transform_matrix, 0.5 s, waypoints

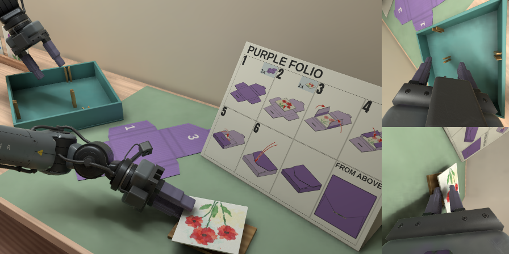R 450 -378 816, 68 -62 -40, 30 -27 91, 22. L 307 186 921, 37 -37 -85, -78 36 -50, 64. Base. Camera 192 -906 1393, 38 75 -54, 89 -45 0
right matrix: 0.672 0.303 0.676 0.450 0.740 -0.268 -0.616 -0.378 -0.006 0.915 -0.404 0.816; gripper: 0.022
left matrix: -0.494 -0.785 0.374 0.307 -0.856 0.365 -0.366 0.186 0.151 -0.502 -0.852 0.921; gripper: 0.064
base: 0.000 0.000 0.000

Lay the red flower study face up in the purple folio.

right matrix: 0.668 0.302 0.680 0.454 0.744 -0.274 -0.609 -0.382 0.003 0.913 -0.408 0.814; gripper: 0.017
left matrix: -0.499 -0.782 0.374 0.307 -0.854 0.370 -0.365 0.186 0.147 -0.502 -0.852 0.920
